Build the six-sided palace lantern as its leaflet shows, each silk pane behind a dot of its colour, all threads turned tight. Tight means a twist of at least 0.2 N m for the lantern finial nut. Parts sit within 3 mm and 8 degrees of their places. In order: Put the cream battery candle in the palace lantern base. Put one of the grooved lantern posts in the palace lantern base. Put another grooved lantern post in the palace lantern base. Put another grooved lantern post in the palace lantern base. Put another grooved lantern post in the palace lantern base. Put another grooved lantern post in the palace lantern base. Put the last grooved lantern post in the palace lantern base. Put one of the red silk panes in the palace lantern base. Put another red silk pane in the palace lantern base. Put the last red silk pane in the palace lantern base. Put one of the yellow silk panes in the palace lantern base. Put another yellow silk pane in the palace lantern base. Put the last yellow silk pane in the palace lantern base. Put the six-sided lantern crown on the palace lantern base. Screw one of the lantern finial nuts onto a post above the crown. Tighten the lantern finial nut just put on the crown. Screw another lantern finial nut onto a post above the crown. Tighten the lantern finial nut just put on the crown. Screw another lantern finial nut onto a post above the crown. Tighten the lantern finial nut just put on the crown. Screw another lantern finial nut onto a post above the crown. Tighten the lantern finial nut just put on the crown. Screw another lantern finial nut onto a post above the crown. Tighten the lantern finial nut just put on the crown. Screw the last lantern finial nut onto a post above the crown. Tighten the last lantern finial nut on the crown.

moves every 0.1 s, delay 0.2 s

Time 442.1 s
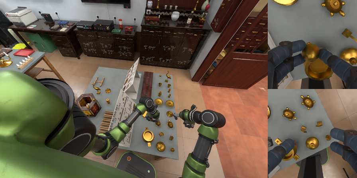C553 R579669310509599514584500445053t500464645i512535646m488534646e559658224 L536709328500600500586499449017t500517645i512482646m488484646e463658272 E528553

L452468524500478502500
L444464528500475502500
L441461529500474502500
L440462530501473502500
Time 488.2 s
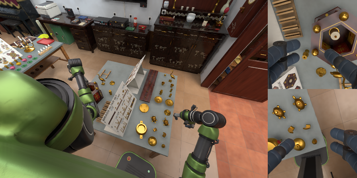C553 R580669309510599514584500445053t500464645i512535646m488534646e563658223 L394673395511599492419514558036t500527646i512474646m488473647e438643311 E528553

B495433546
B496436544
B496442540
B496449535
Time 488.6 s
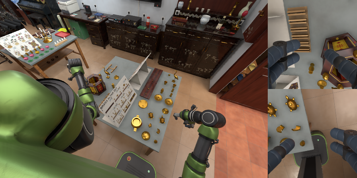C553 R579669310510599514584500445053t500464645i512535646m488534646e559658224 L393673395511599492419514558036t500527646i512474646m488473647e435643314 E528553

B496456530
B497465524
B498475517
B499485510
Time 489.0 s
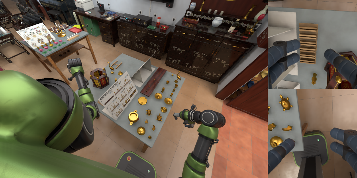C553 R579669310509599514584500445053t500464645i512535646m488534646e560658224 L393673395511599492419514558036t500527646i512474646m488473647e435642314 E528553

B499493505
B501493506
B503484512
B506472520
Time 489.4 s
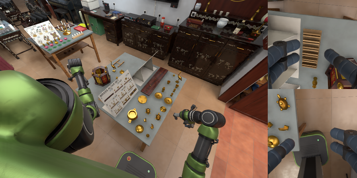C553 R579669310509599514584500445053t500464645i512535646m488534646e558658225 L393673395511599492419514558036t500527646i512474646m488473647e434643315 E528553

B508462528
B510453535
B511446540
B513440544
